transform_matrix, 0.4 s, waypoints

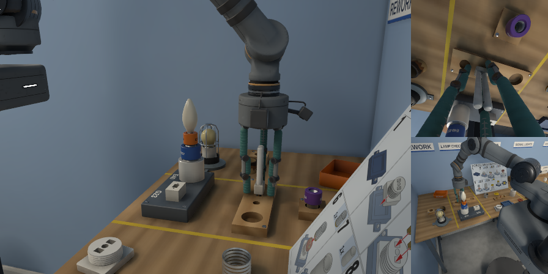R 618 224 36, -1 0 -100, 86 -51 -1, 43. Camera 687 -436 326, -27 93 -26, 96 27 -2
matrix: 0.505 0.863 -0.013 0.618 0.863 -0.505 -0.002 0.224 -0.009 -0.010 -1.000 0.036; gripper: 0.043

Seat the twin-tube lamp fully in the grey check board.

matrix: 0.505 0.863 -0.012 0.617 0.863 -0.505 -0.001 0.224 -0.007 -0.010 -1.000 0.036; gripper: 0.018
